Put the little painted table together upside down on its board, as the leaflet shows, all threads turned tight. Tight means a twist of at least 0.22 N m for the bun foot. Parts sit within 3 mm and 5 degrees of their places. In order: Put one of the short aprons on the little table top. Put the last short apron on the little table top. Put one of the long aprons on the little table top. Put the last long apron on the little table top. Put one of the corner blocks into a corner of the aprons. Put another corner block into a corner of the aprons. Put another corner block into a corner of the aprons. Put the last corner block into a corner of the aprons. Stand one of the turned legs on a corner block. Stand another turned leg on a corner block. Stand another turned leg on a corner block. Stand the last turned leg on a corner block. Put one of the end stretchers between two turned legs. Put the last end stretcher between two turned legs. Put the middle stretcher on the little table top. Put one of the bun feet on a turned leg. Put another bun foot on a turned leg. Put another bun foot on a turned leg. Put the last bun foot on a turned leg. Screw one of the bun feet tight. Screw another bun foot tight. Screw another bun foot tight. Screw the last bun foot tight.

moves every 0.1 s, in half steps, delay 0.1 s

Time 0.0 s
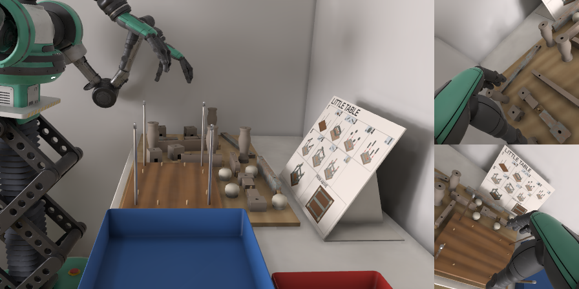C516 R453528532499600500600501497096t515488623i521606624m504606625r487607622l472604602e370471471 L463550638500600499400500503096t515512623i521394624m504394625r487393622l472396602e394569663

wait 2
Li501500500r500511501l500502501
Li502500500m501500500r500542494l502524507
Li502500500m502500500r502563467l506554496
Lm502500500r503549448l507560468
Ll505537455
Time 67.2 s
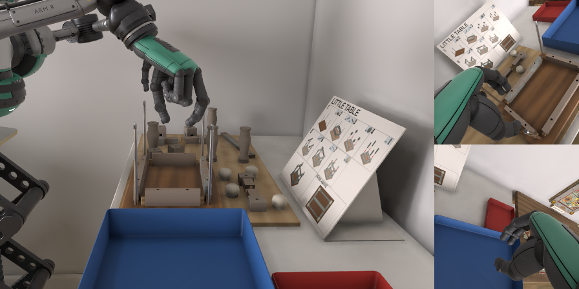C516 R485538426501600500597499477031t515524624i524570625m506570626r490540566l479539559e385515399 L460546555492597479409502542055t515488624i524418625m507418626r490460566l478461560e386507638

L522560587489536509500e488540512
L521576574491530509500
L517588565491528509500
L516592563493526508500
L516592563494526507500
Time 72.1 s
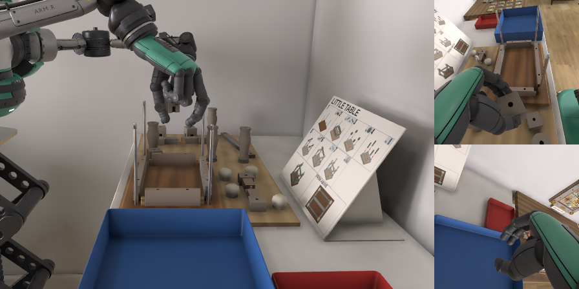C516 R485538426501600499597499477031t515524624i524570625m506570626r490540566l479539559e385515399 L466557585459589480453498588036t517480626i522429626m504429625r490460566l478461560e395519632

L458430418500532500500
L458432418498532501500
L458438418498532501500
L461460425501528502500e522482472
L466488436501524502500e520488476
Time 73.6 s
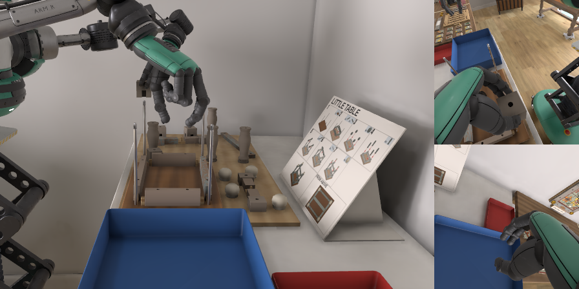C516 R485538426501600499597499477031t515524624i524570625m506570626r490540566l479539559e385515399 L450542555454589498492498600036t517480626i522429626m504429625r490460566l478461560e403513624

L500512496
L501510497
L500510500500502500500
L499510503
L500512500
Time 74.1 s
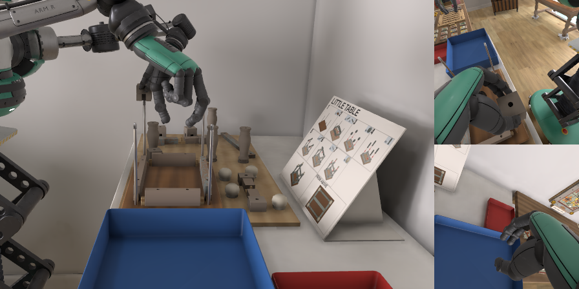C516 R485538426501600499597499477031t515524624i524570625m506570626r490540566l479539559e385515399 L451545555452588500496498600036t517480626i522429626m504429625r490460566l478461560e405515622

L500510500
L500506500
hold
hold
hold
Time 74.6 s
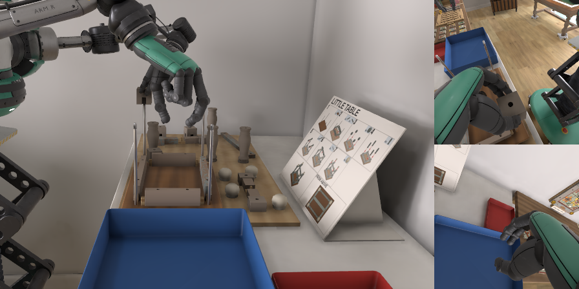C516 R485538426501600499597499477031t515524624i524570625m506570626r490540566l479539559e385515399 L451547555452588500496498600036t517480626i522429626m504429625r490460566l478461560e405516622

L500518500
L500538500
L498560501e496516506
L500574500
L501580502502498499500
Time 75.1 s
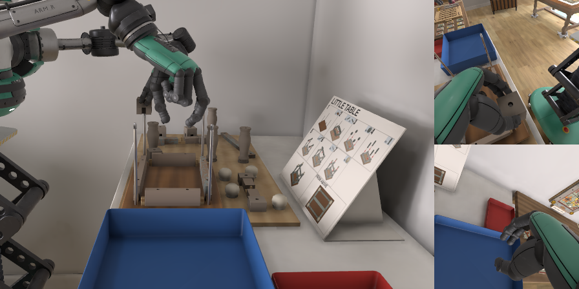C516 R485538426501600499597499477031t515524624i524570625m506570626r490540566l479539559e385515399 L451557555452588500496498600036t517480626i522428626m504429625r490460566l478461560e404518623

L500582500
L498582501
L500580500e501526497
L501566502
L501548502
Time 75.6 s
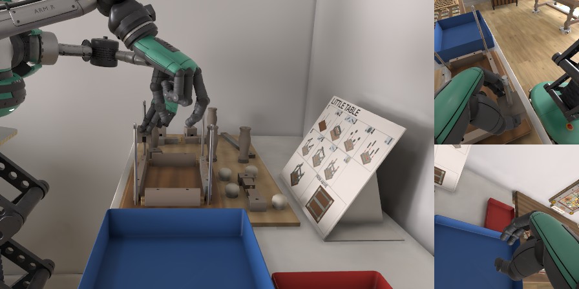C516 R485538426501600499597499477031t515524624i524570625m506570626r490540566l479539559e385515399 L451578555452588500496498600036t517480626i522428626m504429626r490460566l478461560e404527623

L498526501
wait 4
L501498502
hold
hold
hold
L498504501
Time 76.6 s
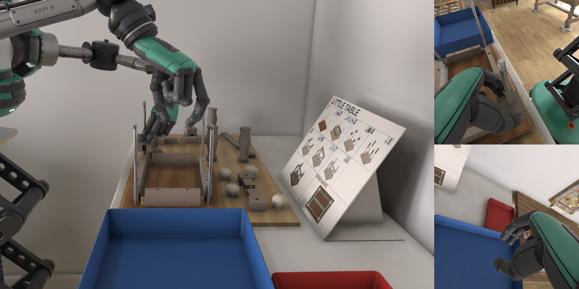C516 R485538426501600499597499477031t515524624i524570625m506570626r490540566l479539559e385515399 L451583555453588500496498600036t517480626i522428626m504428626r490460566l478461560e405529622

L496510502502502499500
L496512502
L498512501
L499514503
L499516503
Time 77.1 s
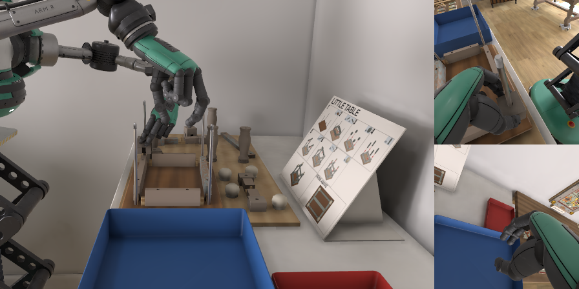C516 R485538426501600499597499477031t515524624i524570625m506570626r490540566l479539559e385515399 L450585555453588501497497600036t517479626i522428626m504428626r490460566l478461560e405530622

L501516502499500498500
L502518499t497493498m499504500
L502516499t497489496m499505499
L500516500t498487495m499507498
L501514502499500498500t499482494m500509497
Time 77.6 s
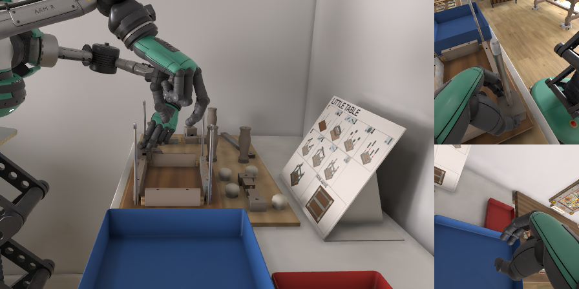C516 R485538426501600499597499477031t515524624i524570625m506570626r490540566l479539559e385515399 L450589555453589501497498600037t515481625i522429626m504428626r490460566l478461560e405532621

L501512502t500477494m501510497
Lt500476494m501512496
hold
hold
L503500501500498500500
L503502503500494500500
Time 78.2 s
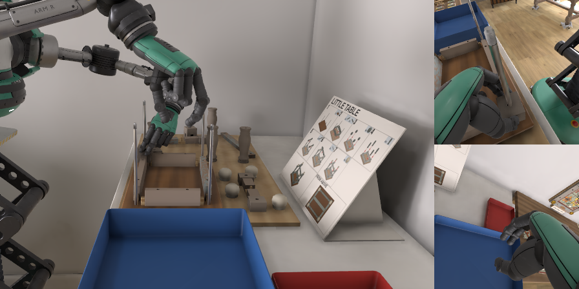C516 R485538426501600499597499477031t515524624i524570625m506570626r490540566l479539559e385515399 L450592555454589500497498600036t514480624i522429626m504428626r490460566l478461560e404533621

L502502504500492500500
L502502504500492500500
L503502503498494501500
L503502503499494498500m500503499
Lm500505499
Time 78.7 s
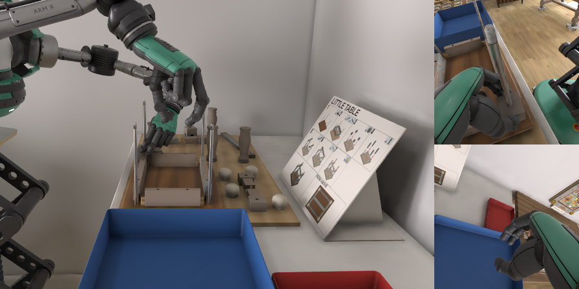C516 R485538426501600499597499477031t515524624i524570625m506570626r490540566l479539559e385515399 L450592555454589497491499600036t515480624i522429626m504428626r490460566l478461560e403534623

Lm501507498
Li499512497m501510497
Lm500512496
Lt496503500i500492500m500499499
Lt494514499i500488500m500492499
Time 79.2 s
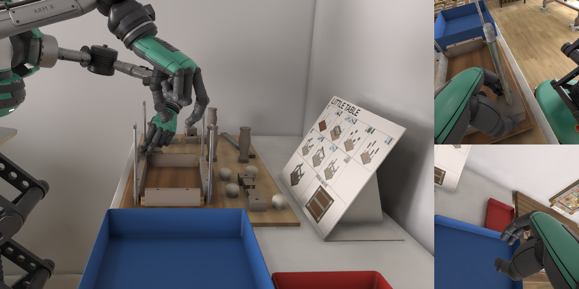C516 R485538426501600499597499477031t515524624i524570625m506570626r490540566l479539559e385515399 L450592555455589496490499599036t515479624i522428626m504427626r490460566l478461560e403533624

Lt494516500i500487501m501491500
Lt497512499i500492500m501490500
Lt499502500i499499500m500495501
Lt500496500i499502499m499499500
Lt501495501i499503499
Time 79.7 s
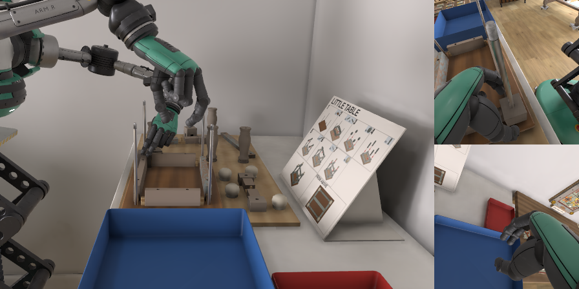C516 R485538426501600499597499477031t515524624i524570625m506570626r490540566l479539559e385515399 L451592556455589496490499599063t509494623i522414626m505416625r490460566l478461560e403533624

hold
hold
Lt500499500
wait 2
L504488500t505501500i503500500m502500500
L512474501e506484495
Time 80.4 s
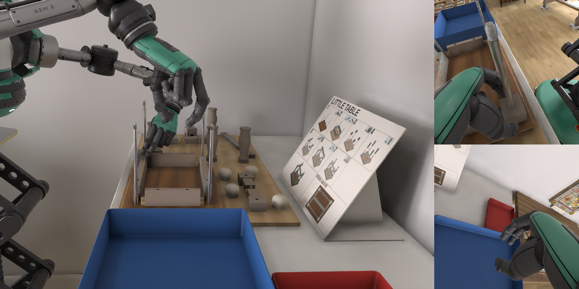C516 R485538426501600499597499477031t515524624i524570625m506570626r490540566l479539559e385515399 L451592556455589496490499599056t510488624i521418625m504417625r490460566l478461560e403533624

L517458503e510478493
L519442502e510476493
L512420501e504470500
L504402500e502460504
L500394500e498458505
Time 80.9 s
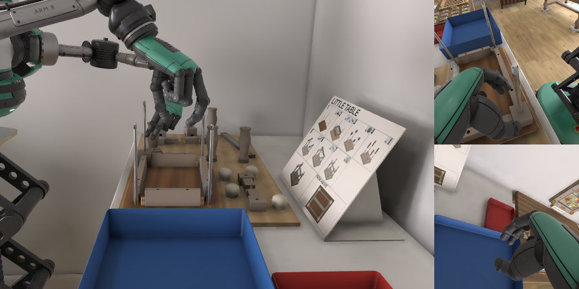C516 R485538426501600499597499477031t515524624i524570625m506570626r490540566l479539559e385515399 L455577556455589496490499599057t515490624i524418625m506417625r490460566l478461560e404528623

L498392501e499460503
L498392501e501460497
L500396500e505460491
L500414500e505466491
L498436501e504478494
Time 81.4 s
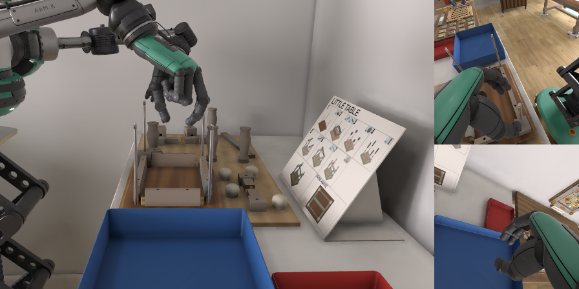C516 R485538426501600499597499477031t515524624i524570625m506570626r490540566l479539559e385515399 L455549556455589496489499599057t515490624i524418625m506417625r490460566l478461560e404517623

L500466500e501486497
hold
L500500500
hold
B500499501
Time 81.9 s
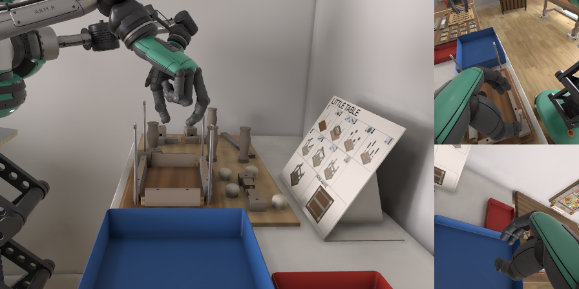C516 R485538426501600499597499477031t515524624i524570625m506570626r490540566l479539559e385516399 L455542556455589496489499599057t515490624i524418625m506417625r490460566l478461560e405513622

B502494509
L500500500 B505485524
B510474542
B514465555
B516460564
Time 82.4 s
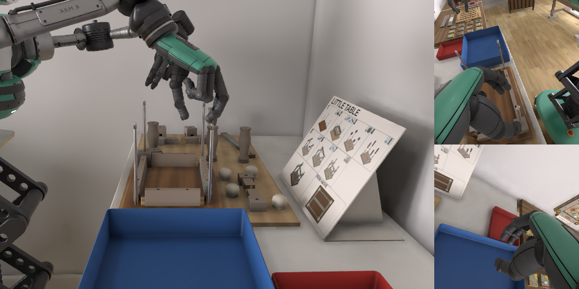C516 R496537432501600499599498486031t515524624i524570625m506570626r490540566l479539559e396516397 L454542559455589492481499598057t515490624i524418625m506417625r490460566l478461560e400513620

B516458567
B516459566
B515464559
B512471548
B507481532
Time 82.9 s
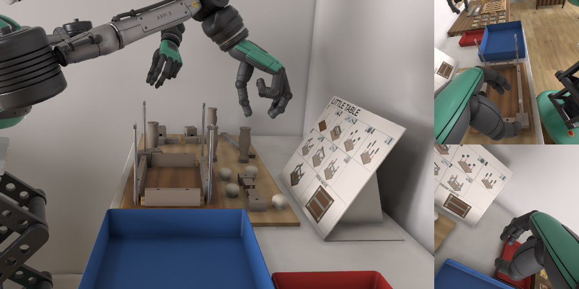C516 R524538450501600500600499509031t515524624i524570625m506570626r490540566l479539559e435516394 L455542564458589482459499591057t515490624i524418625m506417625r490460566l478461560e387513612

B503491515
hold
hold
hold
hold
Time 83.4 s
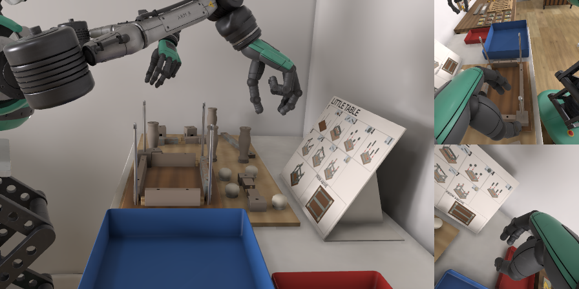C516 R528538455501600500599499513031t515524624i524570625m506570626r490540566l479539559e444516395 L454542566459589480455499589057t515490624i524418625m506417625r490460566l478461560e384513610

hold
hold
hold
hold
L497506517500486500500t500499500i500501500m500502500
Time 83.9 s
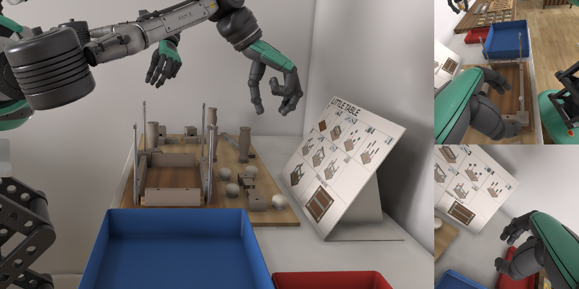C516 R528538455501600500599499513031t515524624i524570625m506570626r490540566l479539559e444516395 L454543566459589480455499589057t515490624i524418625m506417625r490460566l478461560e384513610

L496516535500470500500
L492526554500456500500m500501500
L491530566500446500500
L490532573500440500500
L491532572500438500500e412508525
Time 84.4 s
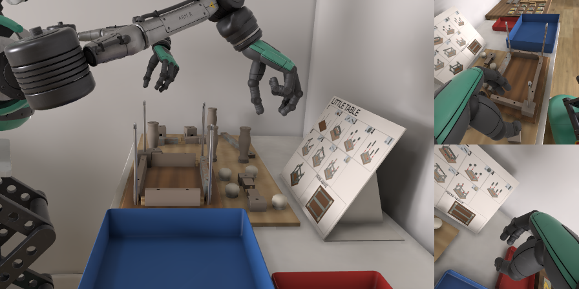C516 R528538455501600500599499513031t515524624i524570625m506570626r490540566l479539559e444516395 L453548578468589467427499568055t515489624i524418625m506418625r490460566l478461560e372516616

L491534570500438500500e416506519
L490534569500440500500e420506513
L490532569500440500500
L491532570500440500500
L491534570500438500500
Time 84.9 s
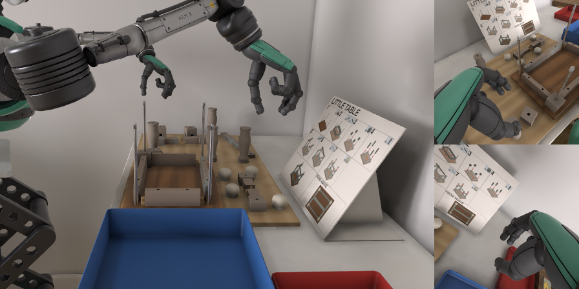C516 R528538455501600500599499513031t515524624i524570625m506570626r490540566l479539559e444516395 L452557596490589455402499518055t515489624i524418625m506418625r490460566l478461560e350518621

L490534569502438499500
L489534567502440499500
L489534567500440500500
L492534568500438500500
L492532568500438500500
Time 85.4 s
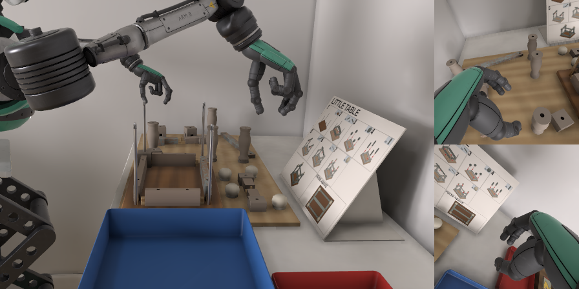C516 R528538455501600500599499513031t515524624i524570625m506570626r490540566l479539559e444516395 L450566615516589457407499463055t515489624i524418625m506418625r490460566l478461560e336521620

L491532566500438500500
L491534566500438500500
L493534565500438500500
L493534565500438500500e510498502
L493534565501438502500
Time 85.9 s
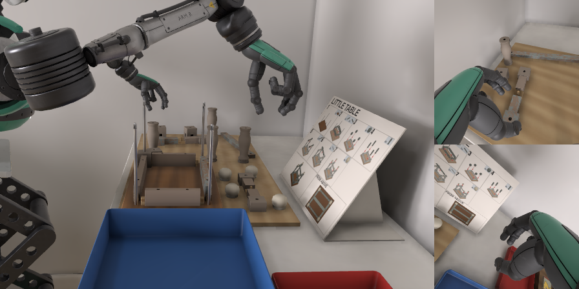C516 R528538455501600500599499513031t515524624i524570625m506570626r490540566l479539559e444516395 L449575633537589472441499419055t515489624i524418625m506418625r490460566l478461560e331522619

L493532567501438502500
L493536567501438502500
L494534564500438500500
L494534564500436500500
L495534562501440502500e559504504
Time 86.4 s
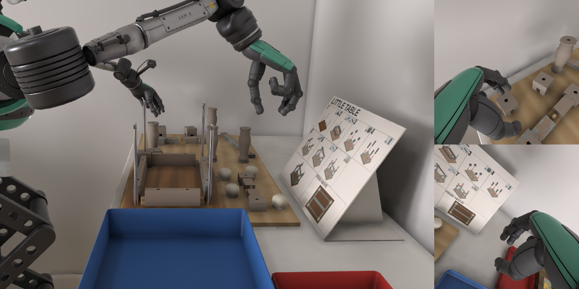C516 R528538455501600500599499513031t515524624i524570625m506570626r490540566l479539559e444516395 L448585651546589496493498400055t515489624i524418625m506418625r490460566l478461560e339523620

L498538543501456502500e554504502
L498536525500474500500
L498524510
hold
L500500500
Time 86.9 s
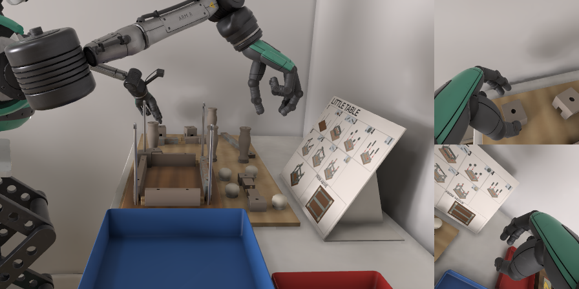C516 R529538455501600500599499513031t515524624i524570625m506570626r490540566l479539559e444516395 L447593660545589508521498402055t515489624i524418625m506418625r490460566l478461560e349525621

hold
L502502499
L503516497501500502500
L506530493502500504500
L506538495
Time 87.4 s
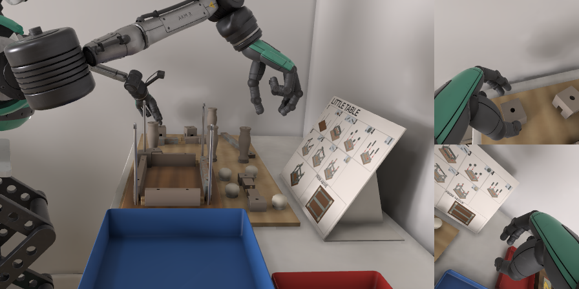C516 R528538455501600500599499513031t515524624i524570625m506570626r490540566l479539559e444516395 L448595660544589509521499402055t515489624i524418625m506418625r490460566l478461560e350525621

L504536498
L500522500
L497506499
hold
hold
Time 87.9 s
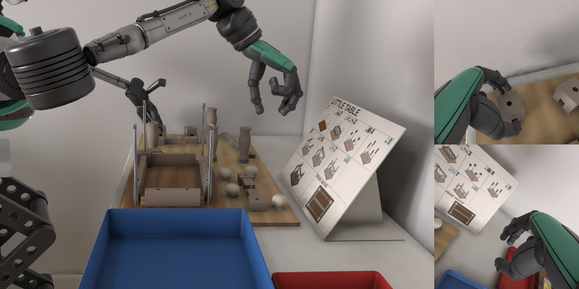C516 R528538455501600500599499513031t515524624i524570625m506570626r490540566l479539559e444516395 L448601659544590509521500402055t515489624i524418625m506418625r490460566l478461560e353528620

L500500500t501492500i497507500m498507500
Lt502487500i497508500m498509500
Li498508500m498509500
Lt501493500i499508500m500506500
Lt501492500i500508500m500508499
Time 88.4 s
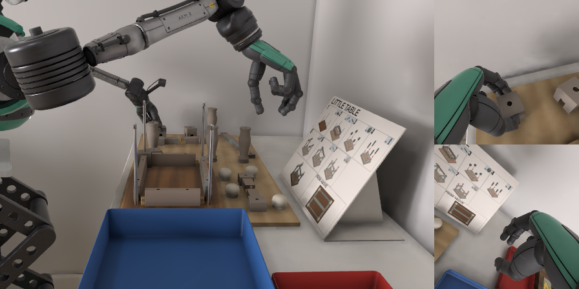C516 R528538455501600500599499513031t515524624i524570625m506570626r490540566l479539559e444516395 L448601659543590509521500402039t516480624i521426626m504426626r490460566l478461560e353528620

Lt501488500i500508500m500510499
Lt501483498i500509499m500510498
Lt501478496m500511497
hold
Lt500477495m501510496
hold
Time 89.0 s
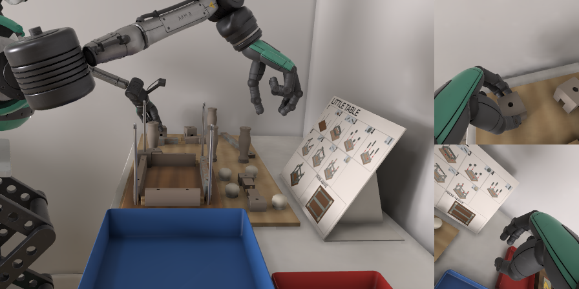C516 R528538455501600500599499513031t515524624i524570625m506570626r490540566l479539559e444516395 L448601659544590509521500402036t517480626i521428626m504429626r490460566l478461560e353528620

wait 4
L501502502
hold
hold
L502478495500502500500
L504454485500504500500
L514438458502512499500
L522432433502520499500e487476501
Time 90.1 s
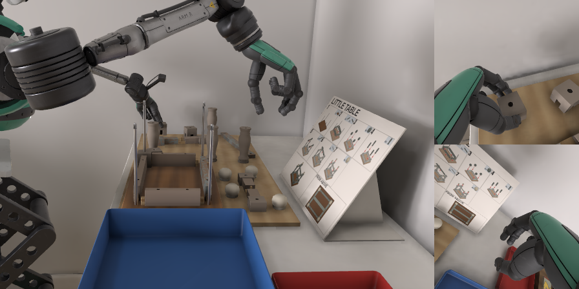C516 R529538455501600500599499513031t515524624i524570625m506570626r490540566l479539559e444516395 L449595657544590508519500402036t517480626i521428627m504429626r490460566l478461560e351527621

L525432420501522502500
L526432418499524503500
L527434419498524501500
L527434419500524500500
L527434419500524500500
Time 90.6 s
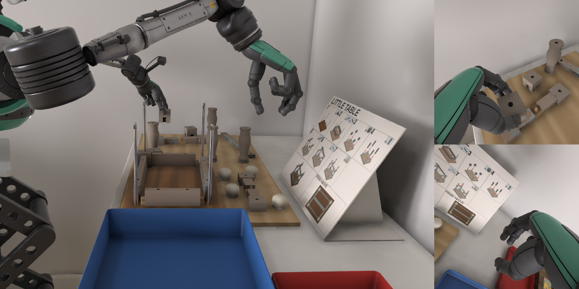C516 R528538455501600500599499513031t515524624i524570625m506570626r490540566l479539559e444516395 L455577635544590499498500400036t517480626i521428627m504429626r490460566l478461560e349522621

L526434418500524500500e511480499
L526434418499524498500e514474498
L527434419500524500500
L527432419498524501500
L526436418498524501500
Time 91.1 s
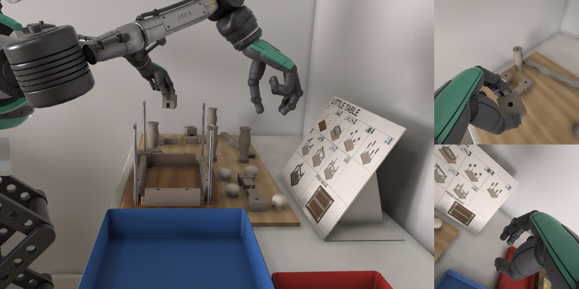C516 R528538455501600500599499513031t515524624i524570625m506570626r490540566l479539559e444515395 L462560613543590490476501403036t517480626i521428627m504429626r490460566l478461560e353516620

L529434419500524500500
L527434419500524500500e533468491
L527434419500524500500
L526436418500524500500
L527440415498526501500
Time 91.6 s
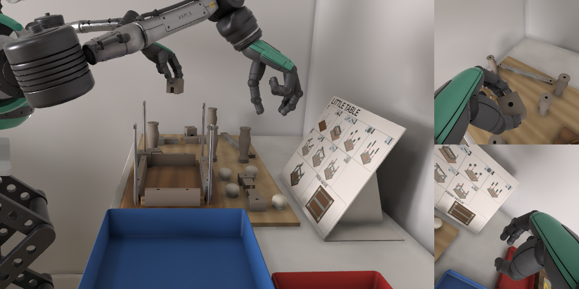C516 R528538455501600500599499513031t515524624i524570625m506570626r490540566l479539559e444515395 L469542591539590481456500410036t517480626i521428627m504429626r490460566l478461560e362509618

L530448411497526499500e544474480
L532458408499528498500e546470476
L533468403500528500500
L534478401500528500500
L533490399500530500500
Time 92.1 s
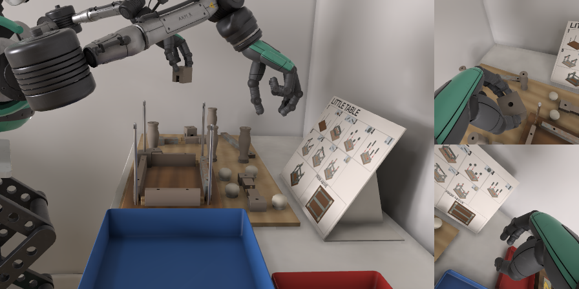C516 R529538455501600500599499513031t515524624i524570625m506570626r490540566l479539559e444516395 L477531566533590472435500424036t517480626i521428627m504429626r490460566l478461560e374502612

L533502399499530498500
L533510399499530498500e556496463
L534512401500528500500e554494460
L535512398500528500500e557500456
L535514398498530501500e556508454
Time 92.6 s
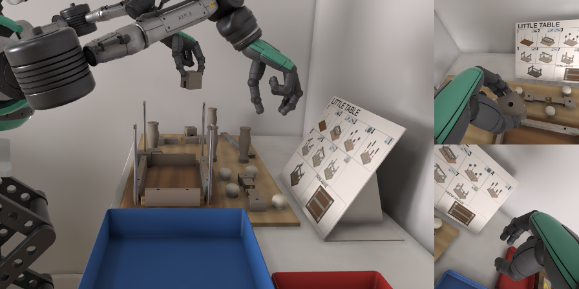C516 R528538455501600500599499513031t515524624i524570625m506570626r490540566l479539559e444516395 L485533539524590464417500444036t517480626i521428627m504429626r490460566l478461560e390501603

L535512398497530499500e554512451
L534514401499528498500e551510448
L534512401499528498500e548508442
L535514398500530500500
L535510398499530498500
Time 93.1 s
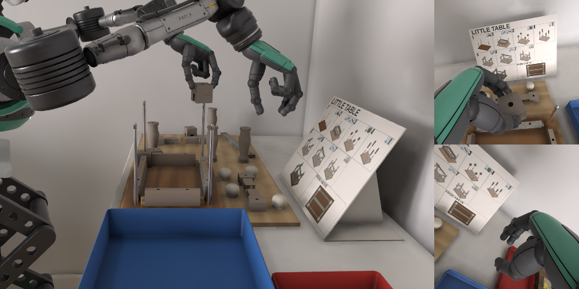C516 R529538455501600500599499513031t515524624i524570625m506570626r490540566l479539559e444516395 L494536511513590458405499469036t517480626i521428627m504429626r490460566l478461560e404503588

L535514398499528498500
L533514405499526498500
L524524432498520501500e525516444
L513530466499510498500
L505520491
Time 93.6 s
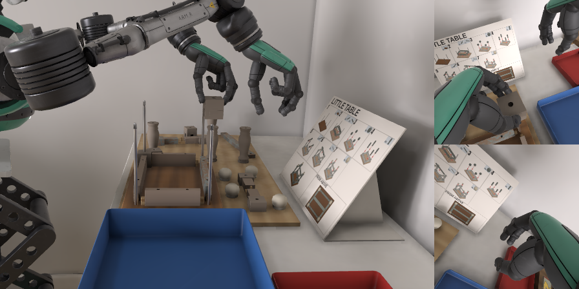C516 R529538454501600500599499513031t515524624i524570625m506570626r490540566l479539559e444516395 L501542488503590457400499491036t517480626i521428627m504429626r490460566l478461560e415508569

L500506500499500498500
hold
hold
L498502501498502501500
L497506503497506499500
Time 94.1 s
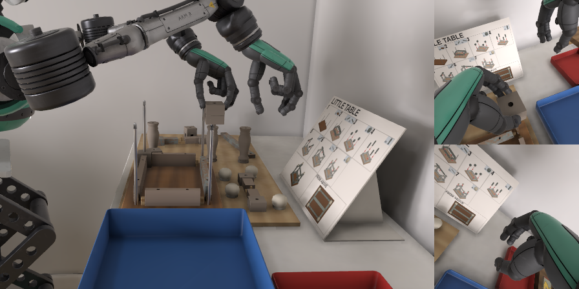C516 R528538455501600500599499513031t515524624i524570625m506570626r490540566l479539559e444516395 L501543487503590456400500492036t517480626i521428627m504429626r490460566l478461560e415509569

L497506503496506500500
L497506503496506500500
L498508501
L498510501
L500510500
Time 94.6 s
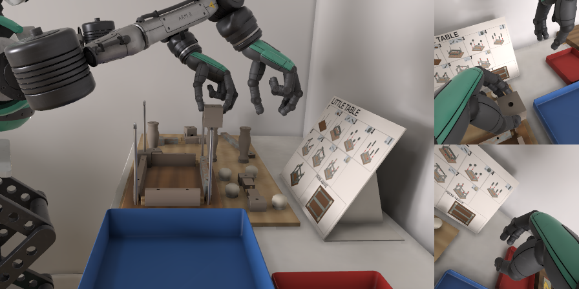C516 R528538455501600500599499513031t515524624i524570625m506570626r490540566l479539559e444516395 L500546488501588453400499496036t517480626i521428627m504429626r490460566l478461560e415512571

L500510500
L500512500
L498512501
hold
hold
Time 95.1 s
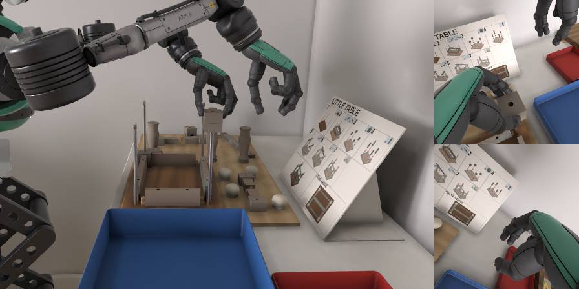C516 R528538455501600500599499513031t515524624i524570625m506570626r490540566l479539559e444516395 L500548488501588453400500496036t517480626i521428627m504429626r490460566l478461560e415513571

L500522500
L500542500
L502562499
L500574500e501530502
L500584500499500498500e501532502
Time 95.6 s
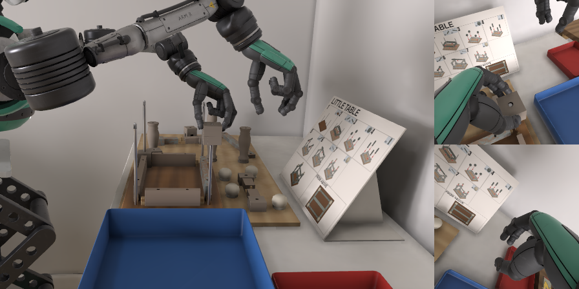C516 R528538455501600500599499513031t515524624i524570625m506570626r490540566l479539559e444516395 L500558488501589453400499496036t517480626i521428627m504429626r490460566l478461560e415517572

L502582499
L503584501
L503580501
L503568501
L502550499
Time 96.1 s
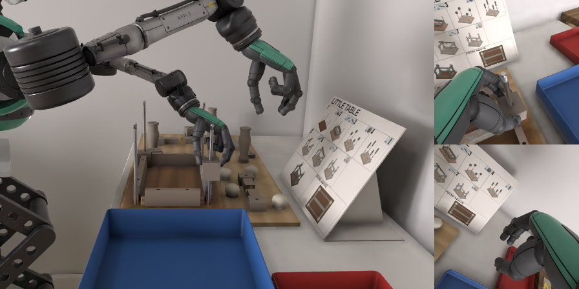C516 R528538455501600500599499513031t515524624i524570625m506570626r490540566l479539559e444516395 L500580488501588453400500497036t517480626i521428627m504429626r490460566l478461560e415527572

L502528499
Le501498497
hold
hold
L502502499499502498500
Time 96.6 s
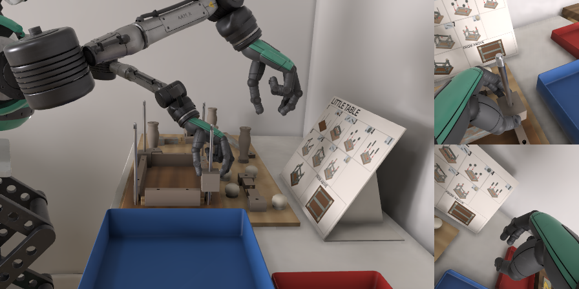C516 R528538455501600500599499513031t515524624i524570625m506570626r490540566l479539559e444516395 L500585488502588453400500497036t517480626i521428626m504429626r490460566l478461560e415530571

L500506500498502496500
L500510500498502496500
L502512499
L502512499
L502512499
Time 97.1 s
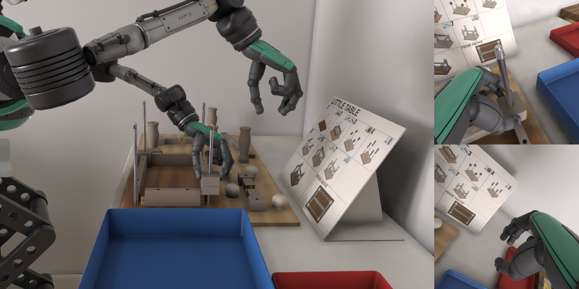C516 R528538455501600500599499513031t515524624i524570625m506570626r490540566l479539559e444516395 L500587488502588452400502498036t517480626i521428627m504429626r490460566l478461560e415532571

L500516500
L501518502503500501500
L501518502
L500514500
L500518500e497522497
